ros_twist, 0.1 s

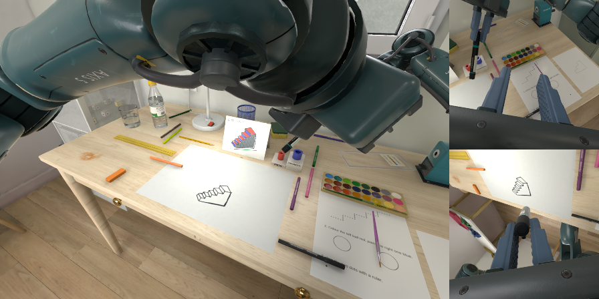R 550 -241 233, -7 71 -70, -36 -68 -64, 16. L 325 -148 345, 50 -70 -51, -86 -46 -22, 34. Base. Camera 118 0 440, 82 0 -57, 0 -100 0

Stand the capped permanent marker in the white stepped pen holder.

right_twist: {linear: {x: 0.147, y: -0.015, z: -0.028}, angular: {x: -1.13, y: -0.46, z: -0.04}}
right_gripper: {position: 0.000}
left_twist: {linear: {x: 0.000, y: 0.000, z: 0.000}, angular: {x: 0.00, y: 0.00, z: 0.00}}
left_gripper: {position: 0.034}
cmd_vel: {linear: {x: 0.000, y: 0.000}, angular: {z: 0.00}}
